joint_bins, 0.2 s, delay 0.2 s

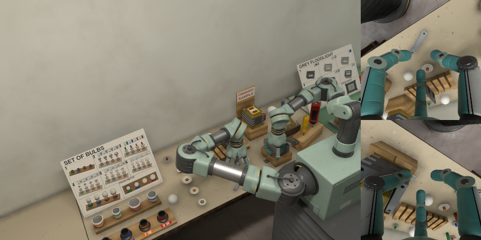R joints 92 19 -97 117 -123 100 158, 389 -27 107, 0 0 -100, 0 100 0, 39, tips 0 -27 147, 24 14 146, -24 14 147. L joints 104 47 -105 128 -115 97 140, 389 200 149, 0 0 -100, 0 100 0, 38, tips 0 27 147, 23 -14 147, -23 -13 147. Torso joints 347. Base. Camera -520 794 1344, 72 -28 -63, -44 -89 -12

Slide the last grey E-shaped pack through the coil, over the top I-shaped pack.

134 128 132 128 134 132 126 146 128 115 128 140 134 128 116 134 128 131 128 129 127 131 130 123 143 128 141 128 140 121 128 116 122 128 128 128 128 128
